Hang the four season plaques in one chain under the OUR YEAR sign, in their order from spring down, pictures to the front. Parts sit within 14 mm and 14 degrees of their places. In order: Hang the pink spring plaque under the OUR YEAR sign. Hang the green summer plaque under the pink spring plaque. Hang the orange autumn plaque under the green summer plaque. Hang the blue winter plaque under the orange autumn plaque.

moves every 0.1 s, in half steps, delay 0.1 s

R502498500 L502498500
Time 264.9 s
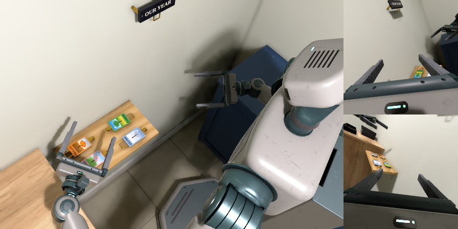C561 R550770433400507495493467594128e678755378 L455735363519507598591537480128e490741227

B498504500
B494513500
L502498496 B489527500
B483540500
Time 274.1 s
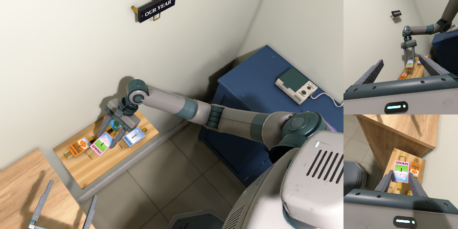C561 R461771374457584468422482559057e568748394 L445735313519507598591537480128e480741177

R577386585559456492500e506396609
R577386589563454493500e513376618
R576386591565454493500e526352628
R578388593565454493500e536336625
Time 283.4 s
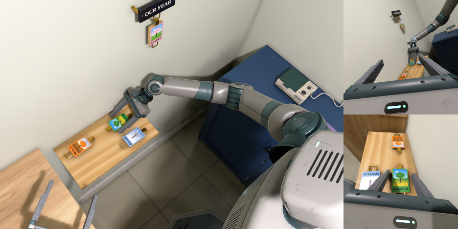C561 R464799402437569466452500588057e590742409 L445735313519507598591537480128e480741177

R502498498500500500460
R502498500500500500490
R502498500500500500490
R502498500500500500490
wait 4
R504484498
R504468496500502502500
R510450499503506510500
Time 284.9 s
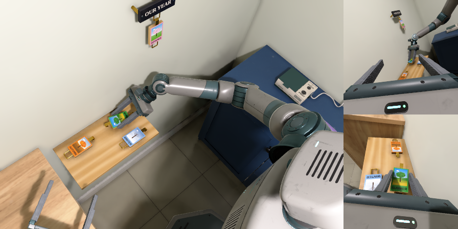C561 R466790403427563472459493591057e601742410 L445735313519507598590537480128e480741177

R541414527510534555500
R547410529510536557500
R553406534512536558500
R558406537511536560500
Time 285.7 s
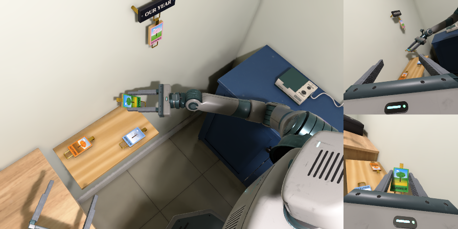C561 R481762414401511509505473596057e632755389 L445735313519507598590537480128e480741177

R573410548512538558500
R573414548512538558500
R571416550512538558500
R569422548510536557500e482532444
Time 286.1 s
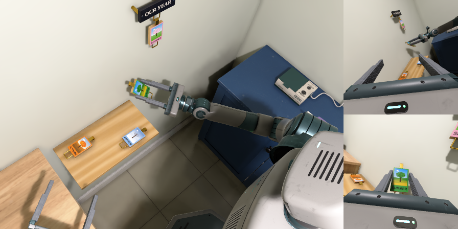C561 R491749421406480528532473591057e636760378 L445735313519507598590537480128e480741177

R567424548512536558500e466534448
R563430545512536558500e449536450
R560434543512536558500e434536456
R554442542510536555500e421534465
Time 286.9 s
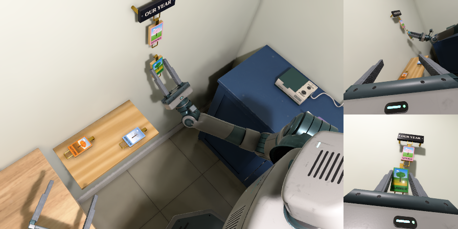C561 R507729436448432551572497569057e618769367 L445735313519507598591537480128e480741177

R508488515503508512500
hold
hold
hold
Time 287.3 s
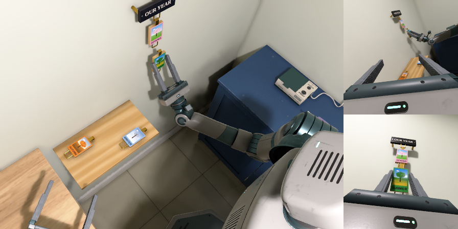C561 R508728438456427552575502566057e615770367 L445735313519507598591537480128e480741177

hold
hold
hold
R502498502
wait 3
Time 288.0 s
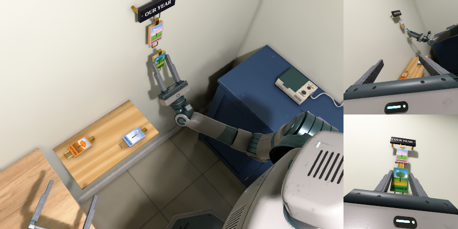C561 R508728439456427552575502566057e614770367 L445735313519507598591537480128e480741177

hold
R495486506
R489476513498500500500
R481474522
R479480526
R481488524
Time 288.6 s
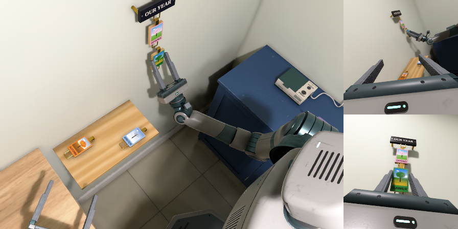C561 R506725441456428553575502566057e612769368 L445735313519507598591537480128e480741177

R486496521
R492504513
R497512508
R502518502
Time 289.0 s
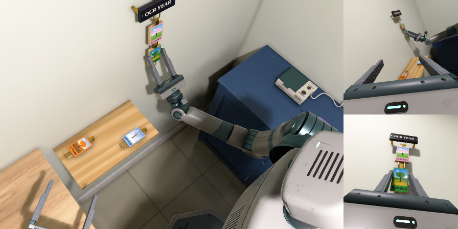C561 R503724444456428553575502566057e609769370 L445735313519507598591537480128e480741177

R502520500
hold
R502508498
hold
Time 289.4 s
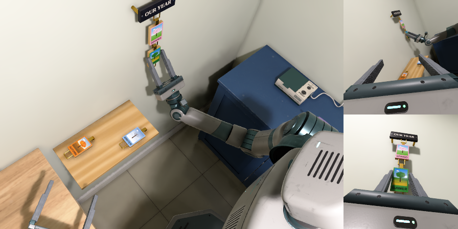C561 R503727444456428553575502566057e609769371 L445735313519507598591537480128e480741177

hold
hold
hold
R504498500500500500517
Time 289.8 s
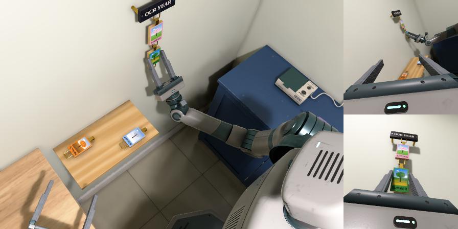C561 R503728444455428553575502566057e609769370 L445735313519507598591537480128e480741177

hold
hold
hold
hold
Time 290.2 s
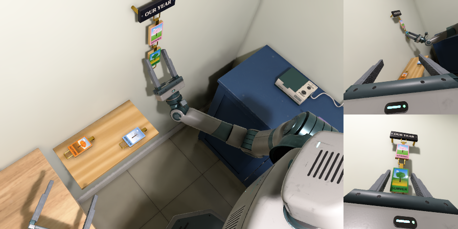C561 R503728444455428553575502566074e609769370 L445735313519507598591537480128e480741177

hold
R512498485
R521500470500500498500
R519510452497492488500
R511520439495484473500
R490534430491474459500
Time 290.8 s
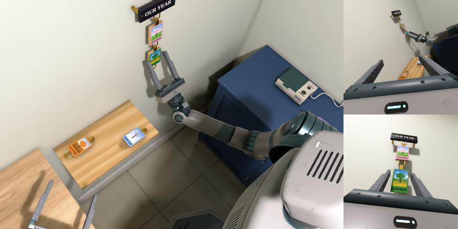C561 R505728440452430553574500567074e616769367 L445735313519507598591537480128e480741177

R468546424489468451506
R447558420488466446500
R429566416488464444500
R415572414488464442500
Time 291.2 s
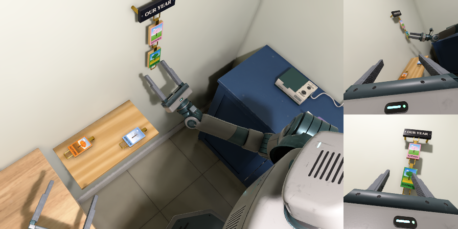C561 R500736428428448547561487578080e629767367 L445735313519507598590537480128e480741177

R405576413488464442500
R399582412488464442500
R393586412486464442500
R389588415486464442500e419524471
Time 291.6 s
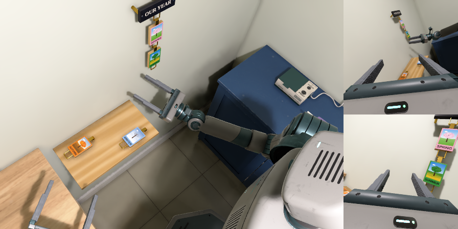C561 R486748414409476533539476589080e626769364 L445735313519507598591537480128e480741177

R387588415486464442500e401522481
R386590419488464442500e391512502
R388590421486464442500e381504517
R390586423486464442500e373494534
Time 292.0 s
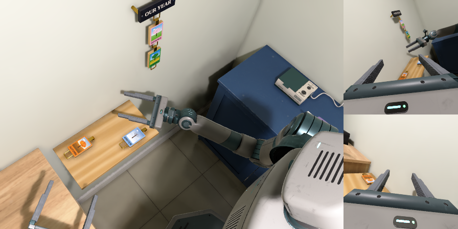C561 R468762401401507516513473595080e611772361 L445735313519507598591537480128e480741177

R392584426486464442500e368482550
R399582430488464442500e364470561
R405578435488464442500e360458567
R416572442489464440500e355446570
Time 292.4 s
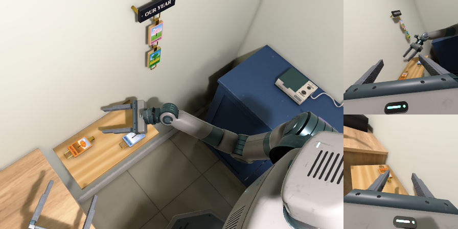C561 R451776389407537496487479597080e590768369 L445735313519507598591537480128e480741177

R425564449487466440500e354434568
R440552459488466442500
R455542469488470448500
R474524481492478463500
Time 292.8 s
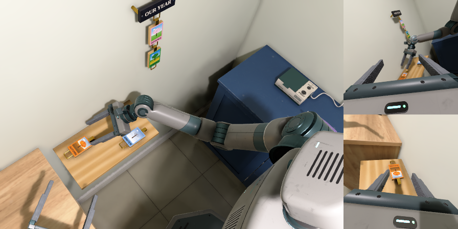C561 R439786381425562477465493593080e568758378 L445735313519507598591537480128e480741177

hold
hold
hold
hold
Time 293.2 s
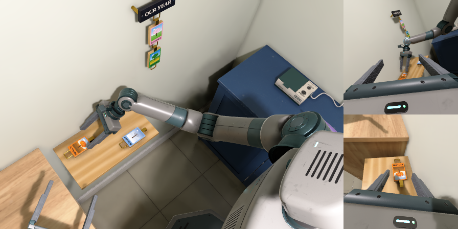C561 R436788379436571470458500591080e562754380 L445735313519507598591537480128e480741177

hold
R495522493
R487542489
R481556486
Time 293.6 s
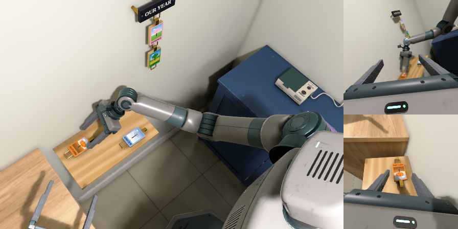C561 R436790378436571470458500591080e561754379 L445735313519507598591537480128e480741177

R481552488
R485540492
R491526495
hold
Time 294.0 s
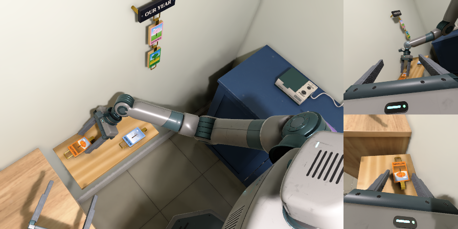C561 R433798376436571470457500590080e559755376 L445735313519507598591537480128e480741177

hold
hold
R502498498500500500460
R502498498500500500460
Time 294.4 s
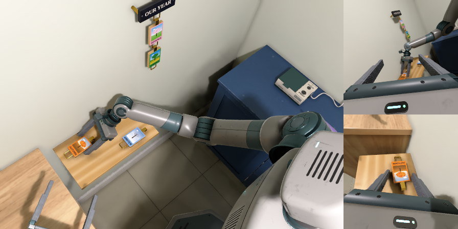C561 R432799376436571470458500591080e558755376 L445735313519507598591537480128e480741177

R502498498500500500460
R502498500500500500490
R502498500500500500490
R502498500500500500490
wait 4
R504484498
R508468499
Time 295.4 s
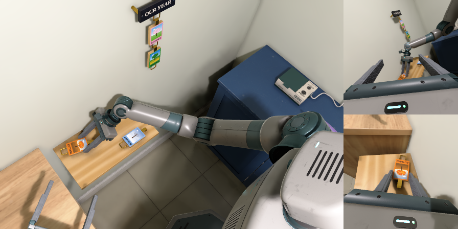C561 R432799376436571470458500591057e558755376 L445735313519507598591537480128e480741177

R523454509508494497500
R542448521519484494500
R566446536531472491500
R585444548541464491500e538470579
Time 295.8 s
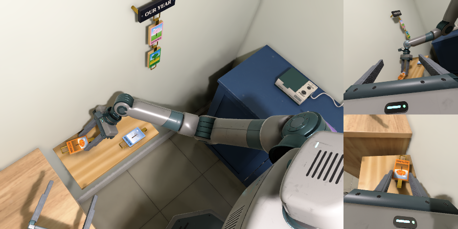C561 R435793378438573472454495589057e561753380 L445735313519507598591537480128e480741177

R602444562552454488500e546460594
R613442571560448485500e549450602
R622444578568440481500e553440604
R628444583575436480500
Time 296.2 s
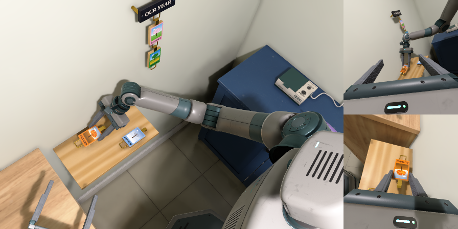C561 R450784387448583481434476571057e569747395 L445735313519507598591537480128e480741177

R629446589579432479500
R631446593583430477500
R630446595583428477500
R628444597585428477500
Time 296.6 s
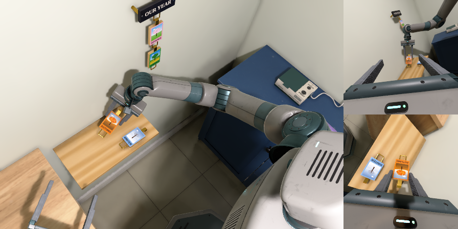C561 R469776401460592503413461529057e579737410 L445735313519507598591537480128e480741177

R626444599583428477500e592420579
R622444598581432477500e600418574
R618444598577436478500e610418564
R612446593573440480500e615420553
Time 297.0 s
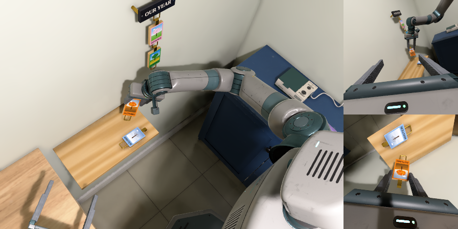C561 R488768417463588530408469477057e594725422 L445735313519507598591537480128e480741177

R601448588566444481500
R589452582558450484500
R570460572548460487500
R555468563535470490500
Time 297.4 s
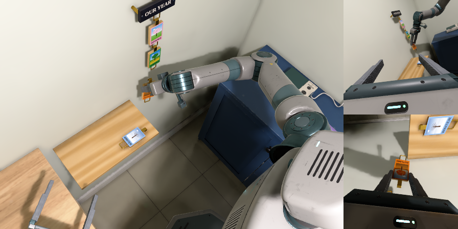C561 R503760432459577548418492443057e612713429 L445735313519507598590537480128e480741177

R534478540523482494500
R518486522512490497500
R507494507
hold
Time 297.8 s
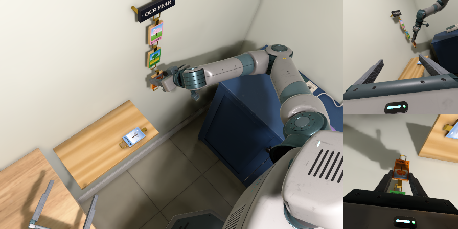C561 R508757439455572553425502434057e619709430 L445735313519507598590537480128e480741177

hold
hold
R495496508
R490496515
R481496524
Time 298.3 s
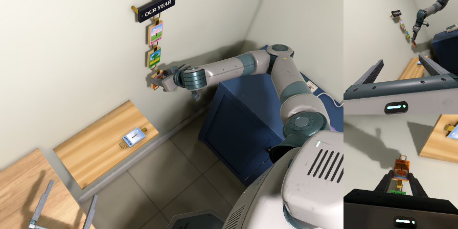C561 R508757439455572553425502434057e618709430 L445735313519507598590537480128e480741177

R479498526
R481498524
R484500518
R491504511
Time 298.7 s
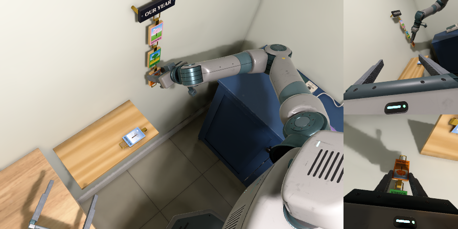C561 R504757443455572553425502434057e616709430 L445735313519507598591537480128e480741177

R495512506
R500518502
R502520500
R502514498
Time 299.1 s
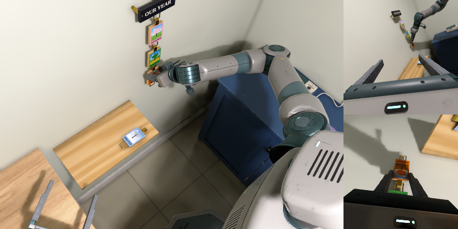C561 R503759444455572553425502434057e616711429 L445735313519507598590537480128e480741177

hold
hold
hold
hold
